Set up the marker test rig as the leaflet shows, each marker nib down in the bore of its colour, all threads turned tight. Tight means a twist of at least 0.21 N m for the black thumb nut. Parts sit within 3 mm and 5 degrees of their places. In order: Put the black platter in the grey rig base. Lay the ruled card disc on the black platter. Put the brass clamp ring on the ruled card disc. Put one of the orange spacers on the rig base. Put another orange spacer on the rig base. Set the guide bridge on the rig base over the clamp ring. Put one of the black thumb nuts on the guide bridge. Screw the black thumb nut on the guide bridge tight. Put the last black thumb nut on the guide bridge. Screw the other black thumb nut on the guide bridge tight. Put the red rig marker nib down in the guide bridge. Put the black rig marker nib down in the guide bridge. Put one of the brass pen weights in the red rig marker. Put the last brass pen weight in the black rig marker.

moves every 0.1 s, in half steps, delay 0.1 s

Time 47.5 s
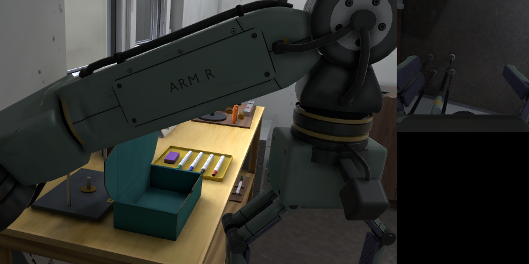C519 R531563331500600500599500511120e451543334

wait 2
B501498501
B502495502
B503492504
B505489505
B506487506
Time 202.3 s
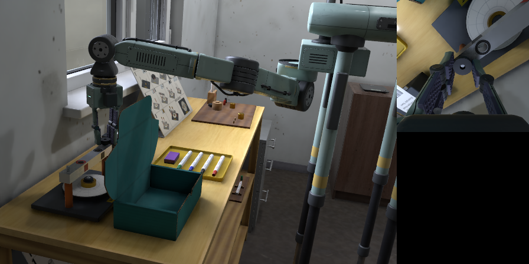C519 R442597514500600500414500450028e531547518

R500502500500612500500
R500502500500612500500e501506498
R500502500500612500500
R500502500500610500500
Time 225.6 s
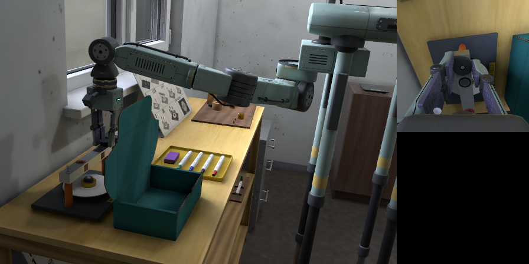C519 R442598513500600500592500461028e531555516

R499498502500532500500
R499498502500526500500
R499498502500518500500
R499498502500512500500
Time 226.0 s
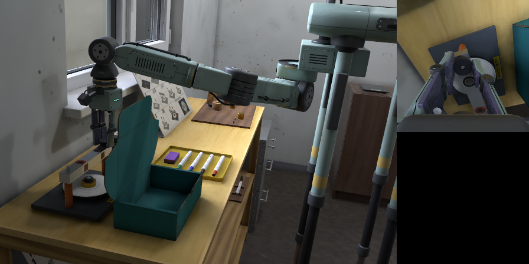C519 R442598513500600499583499445028e531554516

R501498502502512499500
R501498502502512499500
R500500500500498500500
hold
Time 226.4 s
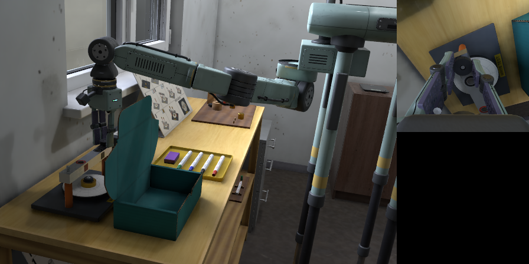C519 R442598513501600500579500439028e530555517

hold
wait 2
R500500500500496500514
hold
hold
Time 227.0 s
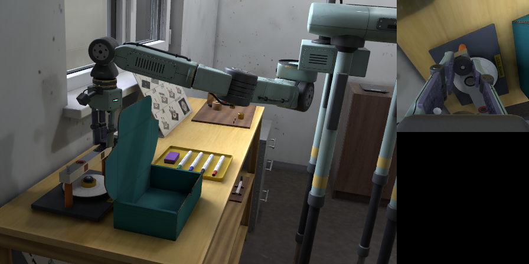C519 R442598513500600500581500441028e530555516

hold
hold
hold
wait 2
R500486500
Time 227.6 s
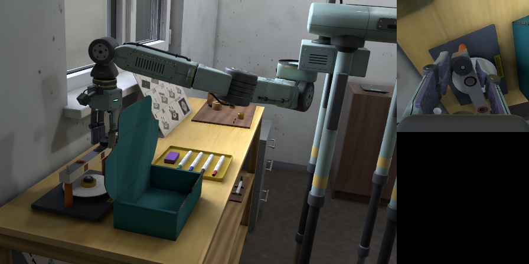C519 R442598513500600500582500442042e530555516

R501472502500500500503
R503468510
R509474523500498500500
R519484551500494500500e516488489
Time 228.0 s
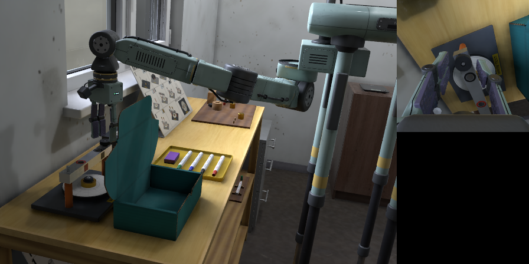C519 R443593515500600500582500442045e530553517

R530494577500492500500e524490483
R538500595500490500500e522496483
R540504605500490500500e517500487
R541506607501488498500e509500493
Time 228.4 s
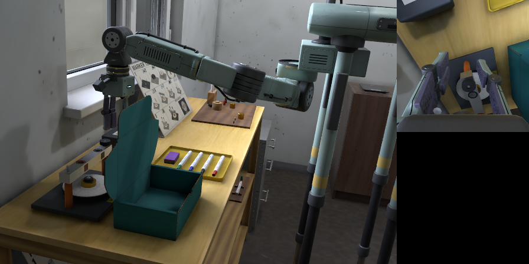C519 R449592531500600499585500447045e535551514

R541508609501488498500e505502496
R541510609502488499500e495498504
R540510611502488499500e493498506
R539508609502488499500e488498510
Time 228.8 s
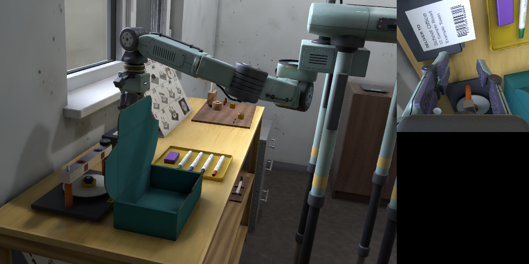C519 R457594553500600499589500454045e536551513

R541508609502488499500e480496516
R541508607501490498500e478494519
R541508609501490498500e472494525
R539508609502488499500e469492530
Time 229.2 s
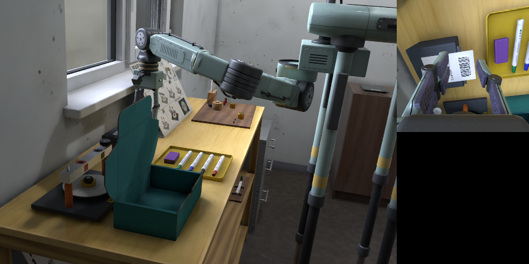C519 R465595575500600499592499462045e533550516

R539508607502488499500e466490535
R541508609502488499500e463488540
R541508609502488499500e461488544
R541508609502488499500e458488551
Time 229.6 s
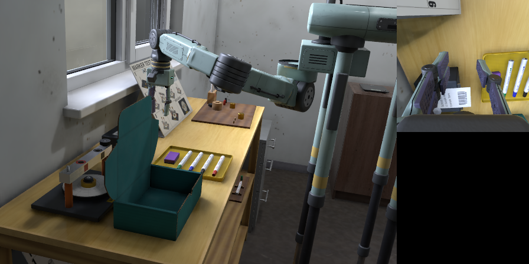C519 R473597597500600499595500470045e526547523

R541508609502488499500e456488558
R541508607500488500500e457486562
R541508609500490500500e457486568
R538508606502490499500e461486574
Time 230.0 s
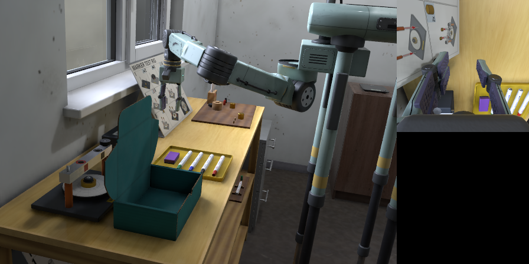C519 R481599619500600499598500478045e517544535

R539508607502488499500e462488579
R541508607502488499500e463492583
R541508609502488499500e467492588
R541508607502488499500e472492591
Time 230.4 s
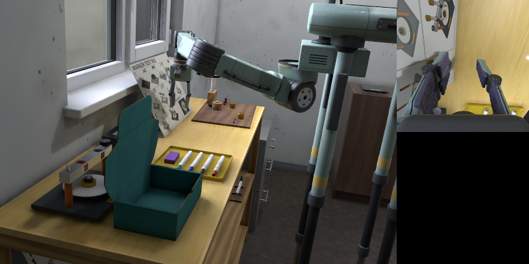C519 R488600639501600499599499485045e509542551

R541508607501490502500e475496594
R540508605501490502500e471524596
R541508607502488499500
R538510606502488499500
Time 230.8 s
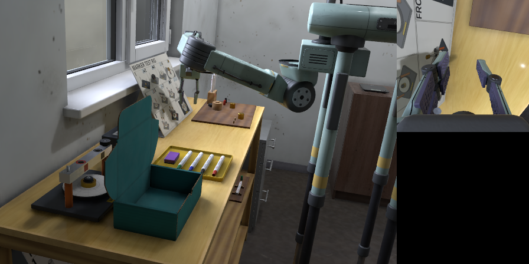C519 R497602661500600499600500493045e502542571

R538506606501488502500
R541506607501488502500e505500605
R541508607502488499500e513498602
R541512607502490499500e518504605
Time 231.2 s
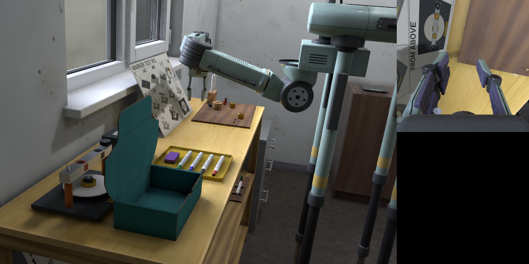C519 R505603683500600499600500502045e501545593

R541512607502490501500e523510604
R543512606502492501500e530512604
R542514604502492501500e535514602
R542516604502492501500e542518604
